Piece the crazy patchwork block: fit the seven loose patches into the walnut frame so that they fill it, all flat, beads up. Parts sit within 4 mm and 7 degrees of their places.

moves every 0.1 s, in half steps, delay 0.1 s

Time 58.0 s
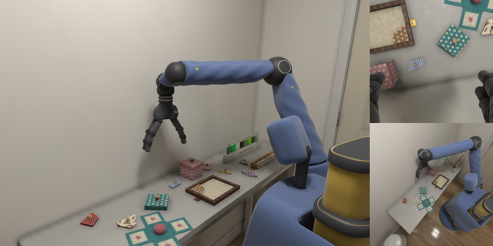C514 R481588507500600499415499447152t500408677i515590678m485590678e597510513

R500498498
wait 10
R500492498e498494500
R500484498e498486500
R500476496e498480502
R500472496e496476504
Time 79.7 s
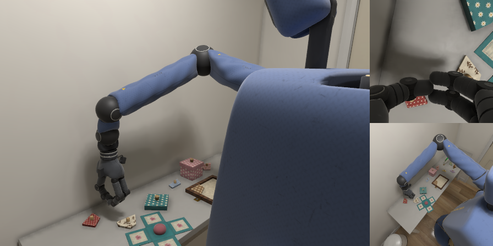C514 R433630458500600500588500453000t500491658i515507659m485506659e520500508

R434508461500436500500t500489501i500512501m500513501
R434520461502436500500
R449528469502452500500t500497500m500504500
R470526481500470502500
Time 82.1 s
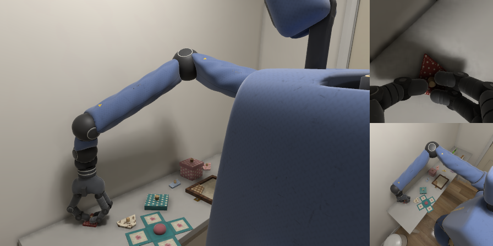C514 R417642448500600500600500505005t500483659i515514660m485509660e504504492

R502496498
R502488498
R504476500500504500500
R517458506500514500500
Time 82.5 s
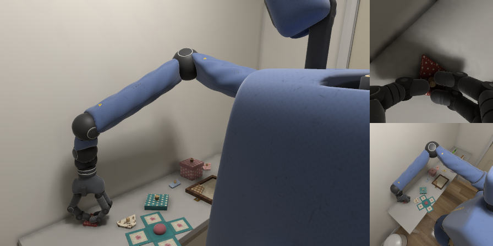C514 R418641448500600500600500505003t500486658i515513660m485510659e504503492

R536446516500526500500
R563450530500548500500
R586464539500568500500e572494575
R599482548500578500500e583508584
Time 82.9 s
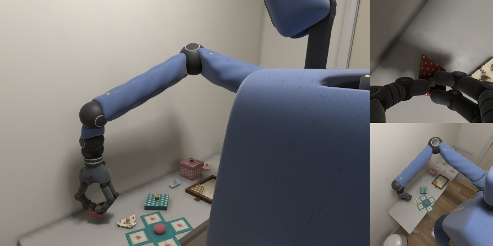C514 R425632452500600500599500483003t500486658i515513660m485510659e512499500

R606494551500584500500e589522587
R608498549498586498500e591526581
R610498549498586498500e594524575
R607498547500586498500e596524569
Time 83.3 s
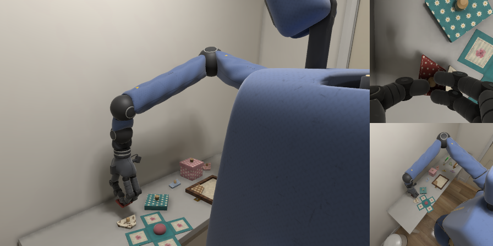C514 R447629463499600500570501429003t500486658i515513660m485510659e532501519

R606500549500586498500e597524562
R606500549500586498500e600502552
R606500549500584498500e596478536
R605498547500584498500e602486536
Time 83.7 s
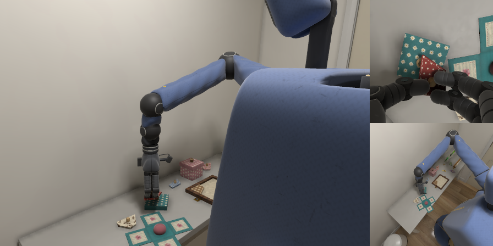C514 R471630475498600500512500401003t500486658i515513660m485510659e554504533

R605498547500586498500e609506539
R606498549500586498500e617516538
R606498549498586498500e624516533
R606498549498586498500e627516527
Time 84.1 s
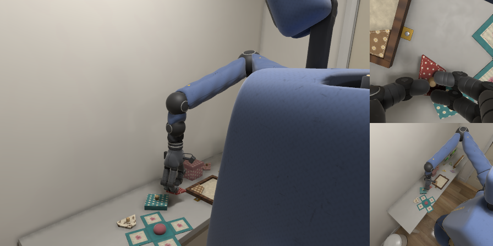C514 R495630487499600500449500414003t500486658i515513660m485510659e579503541

R603498548500584498500e627516521
R603498546500584498500e628516513
R605498547500586498500e631514505
R606498549502586498500
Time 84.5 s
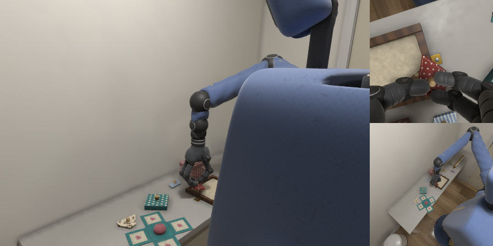C514 R518630498499600500407499463003t500486658i515513660m485510659e607506546

R606498549500586498500
R597504544500580498500
R589514541500572498500e611524483
R565524529502554498500
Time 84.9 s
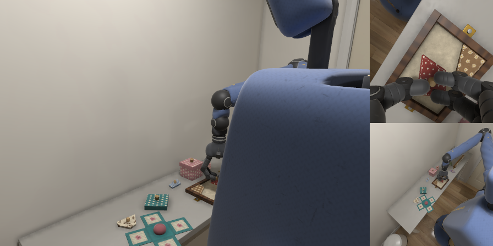C514 R541630510499600500404499527003t500486658i515513660m485510659e637511545

R542528518502536498500i500496498
R519524508502518498500
R506514501
R500504498
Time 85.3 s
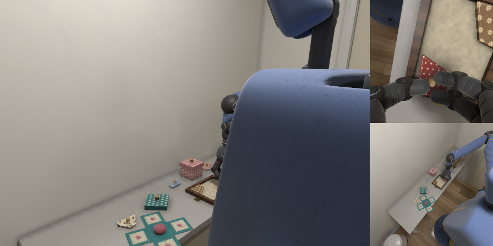C514 R552636515500600500416500554003t500486658i515513660m485510659e649515543

hold
hold
hold
hold
R496496496
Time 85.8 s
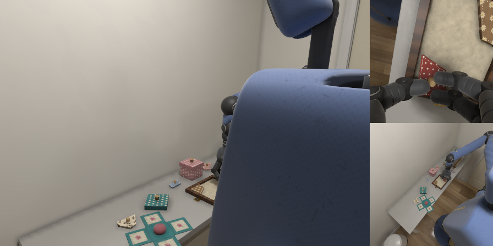C514 R552637515500600500416500554003t500486658i515513660m485510659e649516543

hold
hold
R500498498
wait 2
R502498496500506500500
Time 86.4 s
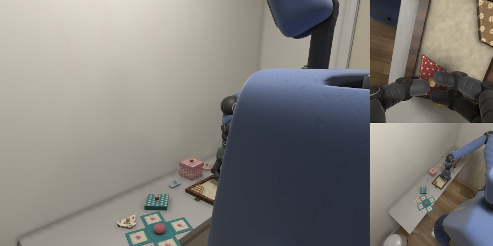C514 R551637515500600500416500554003t500486658i515513660m485510659e648516543

R505498493500510500500
R507498491500512500500
R505498491500512500500
R501502494
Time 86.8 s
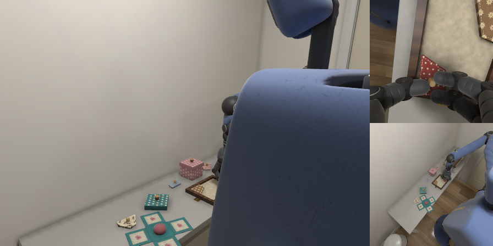C514 R553637514500600500420500560003t500486658i515513660m485510659e649516543

R500506496
R500506498
R502506498
R504506498
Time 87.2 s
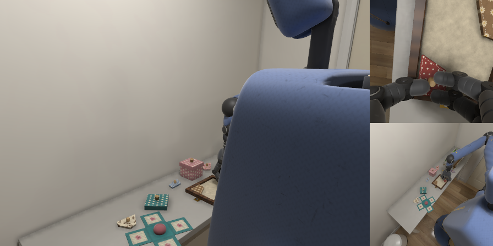C514 R553639514500600500421500562003t500486658i515513660m485510659e649517543

R500498498
R500492498
hold
hold
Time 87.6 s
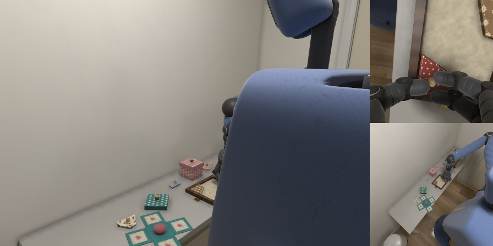C514 R553639514500600500421500562003t500486658i515513660m485510659e649518543

hold
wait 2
R502496498
hold
hold
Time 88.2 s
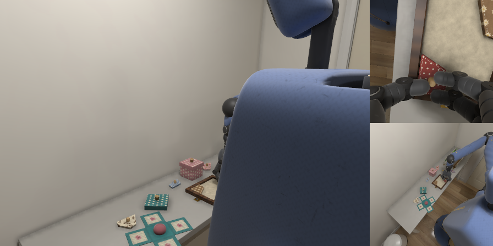C514 R553639514500600500421500562003t500486658i515513660m485510659e650518543

R500500498t500501500
R502502498
R500496498
hold
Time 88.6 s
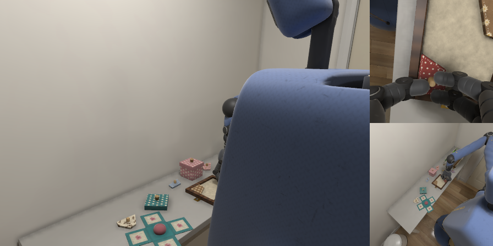C514 R553639514500600500421500561003t500486659i515513660m485510659e650518543

hold
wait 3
R498498498
hold
R496496500
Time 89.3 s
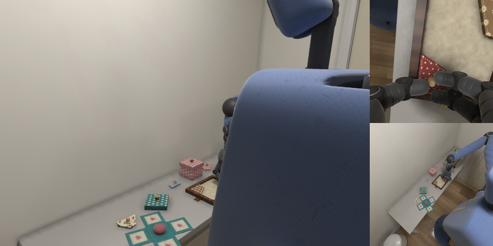C514 R553639514500600500421500561003t500485659i515513660m485510659e650518543

R496498500
R500500498
R504502498
R506504497
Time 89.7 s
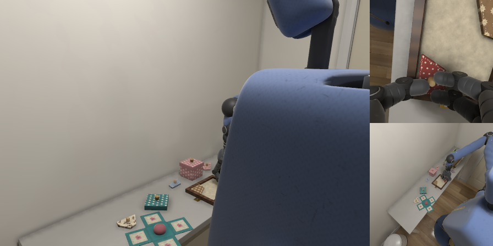C514 R553639514500600500421500561003t500485659i515513660m485510659e649518543

R500496498
hold
hold
hold
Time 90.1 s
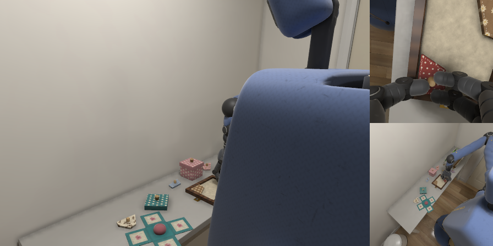C514 R553639514500600500421500561003t500485659i515513660m485510659e650518543

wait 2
R502496498
R502496500
hold
R500498498
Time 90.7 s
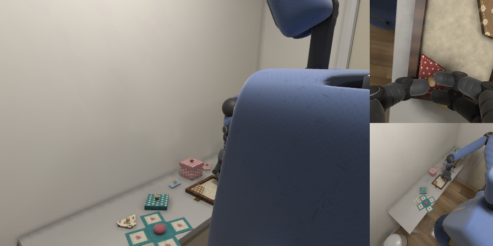C514 R553639514500600500421500561003t500485659i515513660m485510659e650518543

hold
hold
R500496498
hold
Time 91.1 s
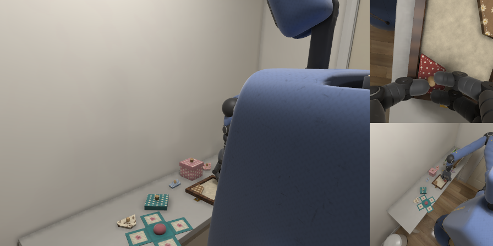C514 R553639514500600500421500562003t500485659i515513660m485510659e650518543

hold
R500498498
hold
R498500496500502500500
R497502494
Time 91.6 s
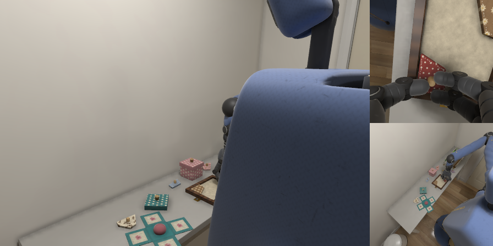C514 R553639514500600500421500561003t500485659i515513660m485510659e650518543

R501504494
R503504494
R504504496
R500494498
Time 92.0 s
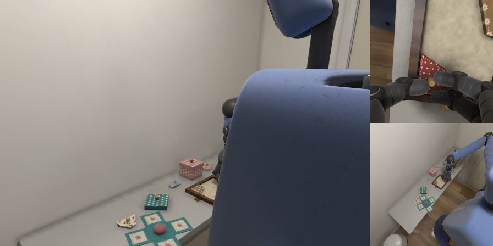C514 R553640514500600500422500562003t500485659i515513660m485510659e650519543

hold
hold
hold
hold
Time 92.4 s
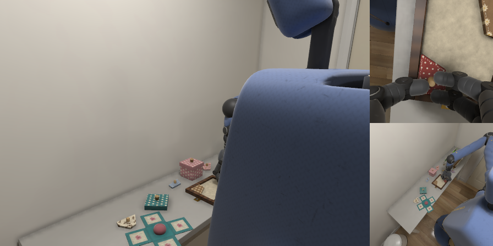C514 R553640514500600500422500562003t500485659i515513660m485510659e650519543

hold
R498498498
R496496496
R496496496
R500500498
R504502498
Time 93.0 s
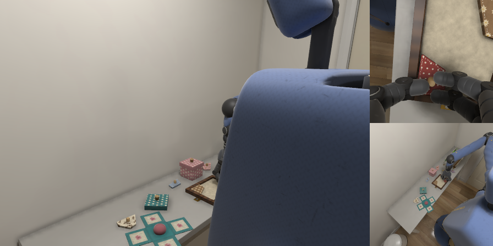C514 R553639514500600500422500562003t500485659i515512660m485510659e649519543

R504504498
R502504498
R500496498
R500494498
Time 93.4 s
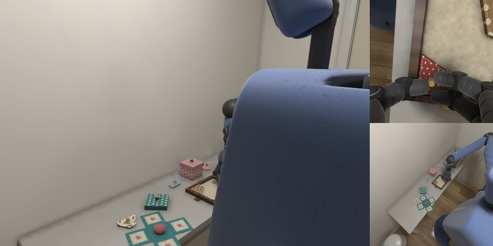C514 R553640514500600500422500562004t500485659i515512660m485510659e650519543

hold
hold
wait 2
R502500496500498500500t500502499
R502502496i500497499
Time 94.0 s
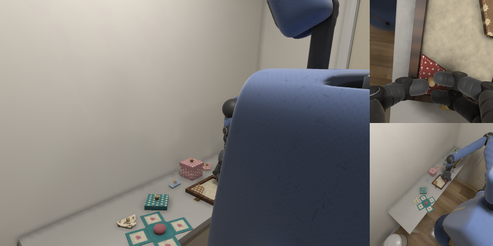C514 R553640514500600500422500562004t500485659i515513660m485510659e650519543

R502500496t500501500i500499500
Rt500499500i500501500m500501500
Rt500497500i500502500m500503500
Rt500496500i500504500m500504500
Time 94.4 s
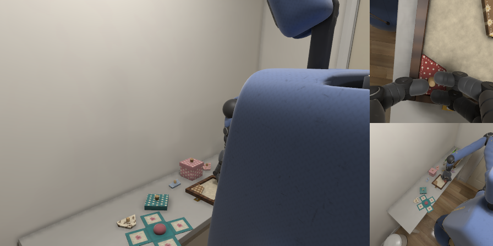C514 R554640513500600500421500561005t500484659i515513660m485510659e650520543

R500498498502500500500t500496500i500504500m500504500
Rm500503500
Rt500499500m500504501
Rt500498500i500503500m500505501
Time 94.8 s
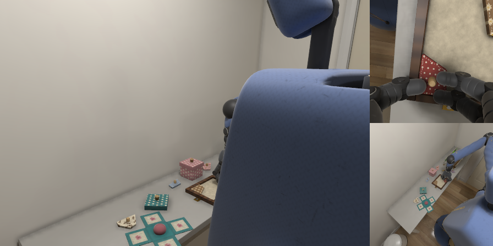C514 R554640513500600500421500561013t500480659i515517660m485514659e650520543

R500490496m500505501
R498480498500498500500
R499466506500492500500t500499499e509468491
R500458520500482500500e509446485
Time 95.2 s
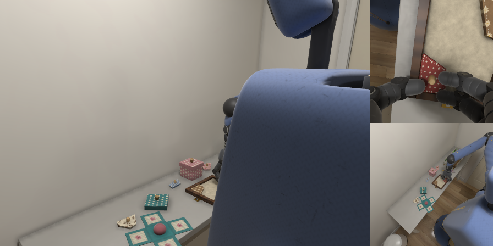C514 R554638514500600500420500560018t500479659i515520660m485519660e651519543

R500464540500460500500e519462486
R500476562500442498500e521482490
R502488574500432498500e517494492
R502494576500428500500e517498492
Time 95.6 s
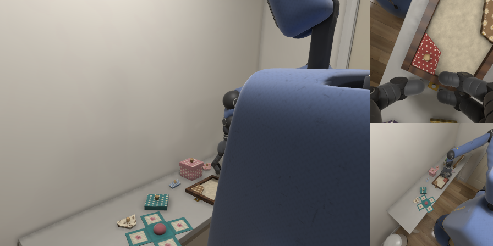C514 R554631524500600500405500530019t500478658i515520660m485520660e653510541

R502496576500428500500
R502496574502428500500
R500496574502428500500
R500496574502428500500e496494500
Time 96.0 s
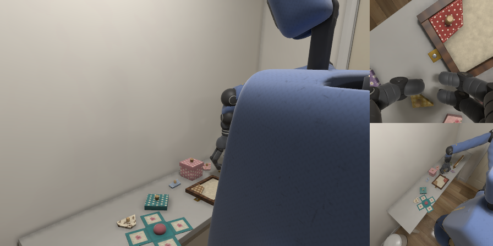C514 R554631542500600500403500476019t500478658i515520660m485520660e656509540

R500496574502430500500e492490501
R500496556502444500500e494494501
R502498534502464500500
R502496516502482500500
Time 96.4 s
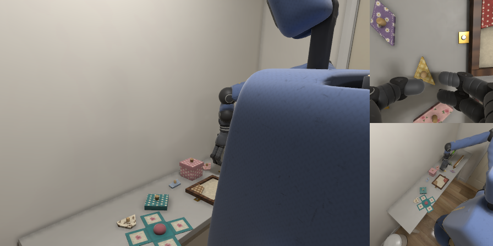C514 R554631556500600499424500435019t500478658i515520660m485520660e654507540

hold
hold
R502510502502502500500
R507522505
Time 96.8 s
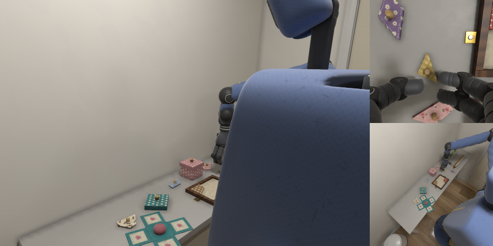C514 R554631558500600500427500431019t500478658i515520660m485520660e654507540

R507530505500502500500
R504532504
R502530500
R502524496t500501500
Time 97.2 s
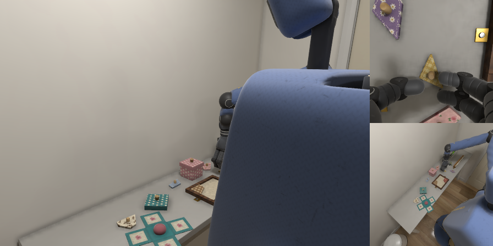C514 R556639559500600500427500432019t500478658i515520660m485520660e654511541

R500512496t500503499i500498499m500498499
R500506496t500504501i500496500m500496500
R500502498t500505501i500495500m500495500
R500500498i500495500m500495500
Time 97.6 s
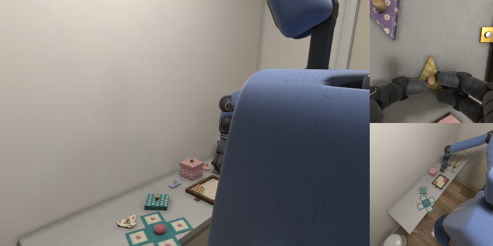C514 R556642559500600500427500432014t500481658i515518660m485517660e654513541

Rt500504500i500495500m500495500
Rt500504500i500495500m500495500
Rt500499499i500499500m500495500
Ri500501499m500495500
